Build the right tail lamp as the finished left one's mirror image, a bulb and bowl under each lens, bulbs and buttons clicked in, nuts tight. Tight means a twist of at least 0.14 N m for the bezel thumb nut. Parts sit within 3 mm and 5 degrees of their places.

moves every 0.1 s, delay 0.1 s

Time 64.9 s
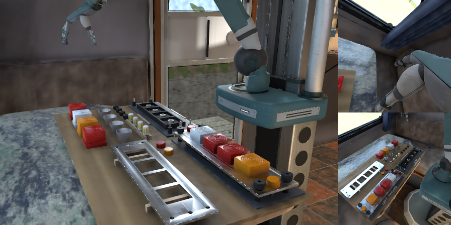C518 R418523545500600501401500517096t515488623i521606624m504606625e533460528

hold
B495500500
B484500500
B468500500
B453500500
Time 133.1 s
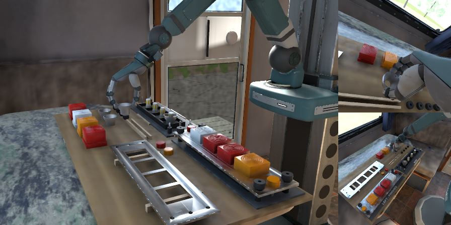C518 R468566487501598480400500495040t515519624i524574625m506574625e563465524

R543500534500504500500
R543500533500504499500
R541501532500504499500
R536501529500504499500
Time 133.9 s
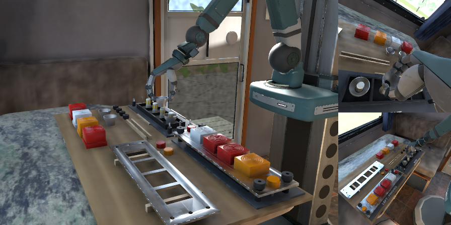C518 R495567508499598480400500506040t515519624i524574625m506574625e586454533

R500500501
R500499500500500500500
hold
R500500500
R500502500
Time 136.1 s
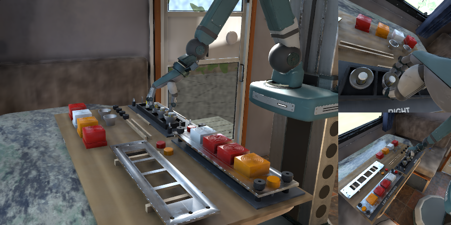C518 R495577508499598480400500506040t515519624i524574625m506574625e578457532

Rt500496500i500504500m500505500
Rt500496500i500505500m500505500
Ri500504500m500504500
Rt500498500m500502500
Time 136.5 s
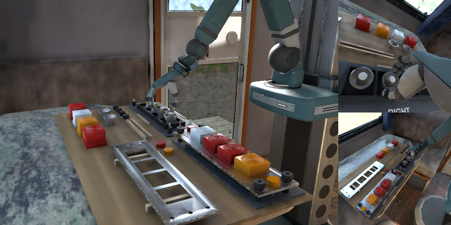C518 R495577508499598480400500506048t515515624i524578625m506579625e578457532

hold
R500497500i500501500
R500490500
R499480500
R497471499
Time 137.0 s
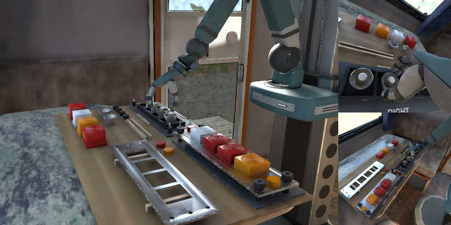C518 R495575508499598480400500506051t515514624i524580625m506580625e579456532

R487472497501499500500
R472479493502497500500
R459489489503496499500
R452495487503495500500
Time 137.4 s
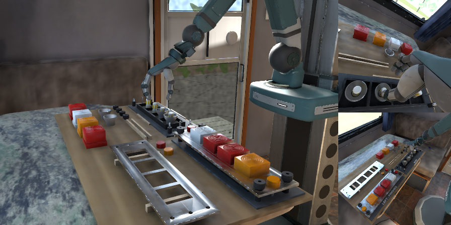C518 R490565507499598481400500504051t515514624i524580625m506580625e583455533

R450498487503495500500
R449500487503495501500
R450502487503495501500
R453506488503496501500
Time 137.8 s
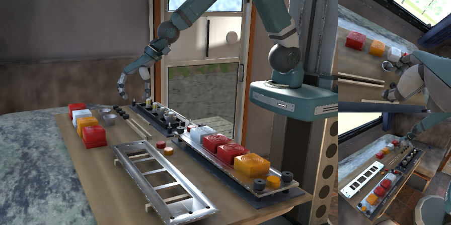C518 R470564502501599486400501497051t515514624i524580625m506580625e568461529

R460513490502497501500
R471521493501498501500
R483524496501498501500
R493521498
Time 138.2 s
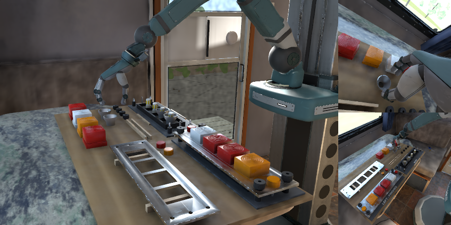C518 R454569498502599489400501492051t515514624i524580625m506580625e555471526

R498514500
R500506500
hold
hold
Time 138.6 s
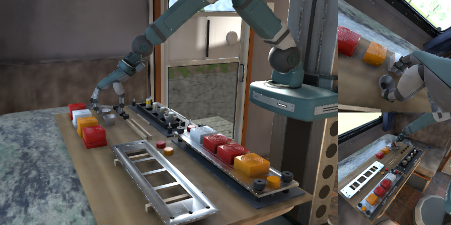C518 R451575497501599490400500491051t515514624i524580625m506580625e551474525

hold
R500501501
hold
R501503500
R501505500
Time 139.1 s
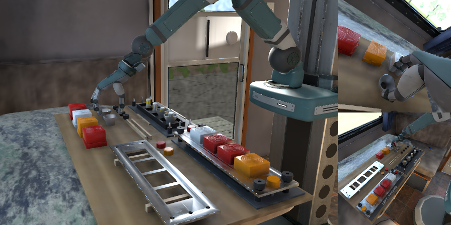C518 R452575497501599490400500491051t515514624i524580625m506580625e551474525

R500508500
R500510500
R500508500
R500505500
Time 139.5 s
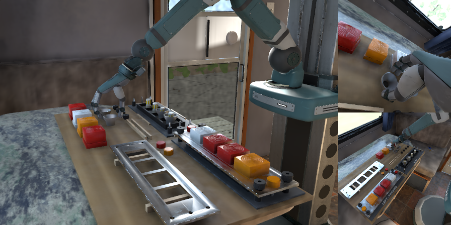C518 R452579497501599490400500491051t515514624i524580625m506580625e550475525

hold
hold
Rt500505500i500495500m500495500
hold
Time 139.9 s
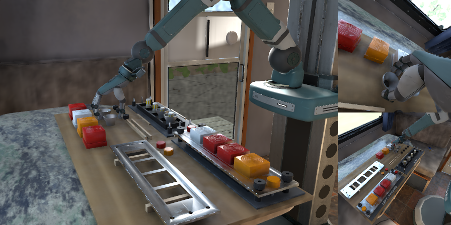C518 R452580497501599490400500491051t515514624i524580625m506580625e549476525

Rt500505500i500495500m500495500
Rt500504500i500495500m500495500
Rt500504500i500495500m500495500
Rt500499500i499500500m501500500
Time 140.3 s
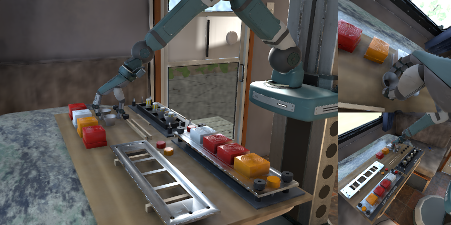C518 R452580497501599490400500491041t515518624i524574625m506574625e549476525

Rt500504500i499500500m500499500
Rt500506499i499499500m500499499
Ri500497500m500497499
Rt500506499
Ri500496499
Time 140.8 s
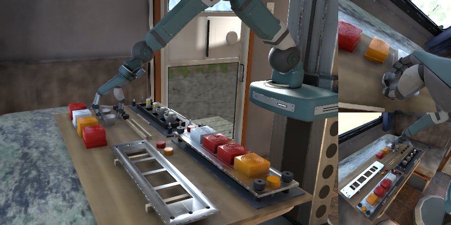C518 R452579497501599490400500491040t515519624i524574626m506574625e549476525

hold
hold
R500493500
R501484501
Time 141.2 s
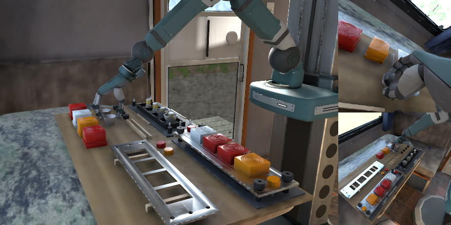C518 R452580497501599490400500491040t515519624i524574625m506574625e549476525

R503475502
R507471505500501500500
R518476513500502500500
R530484521500503500500
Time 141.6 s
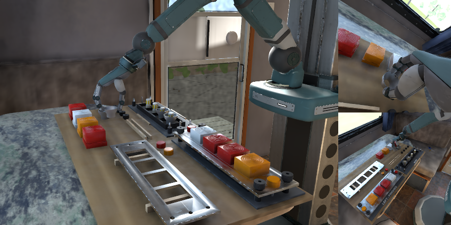C518 R453571498501599490400500492040t515519624i524574625m506574625e554471526

R539492527500504499500
R542497529500504499500
R543500531500504500500
R543501531500505500500
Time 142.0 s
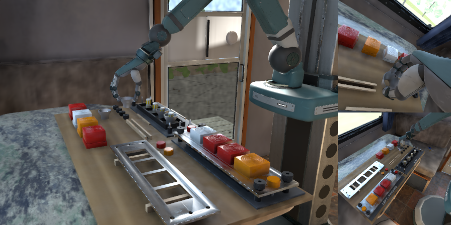C518 R467566508500599489400500497040t515519624i524574625m506574625e566462531

R541500529500505499500
R536500526500505499500
R527500520
R517500514501502499500
